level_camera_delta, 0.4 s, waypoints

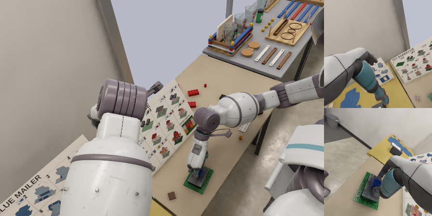R 38 987 503, -1 100 -3, -55 -3 -83, 13, tips 21 34 153, 23 80 155, 9 55 79. L -195 547 408, 0 100 0, 77 0 -64, 119, tips 22 14 152, 30 -130 154, 6 -130 154. Base. Camera 1052, -9 74 67, 99 12 0

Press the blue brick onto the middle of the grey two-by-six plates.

R501503498500499502487t502518495i503483495m500499501 L500500500 B500500500
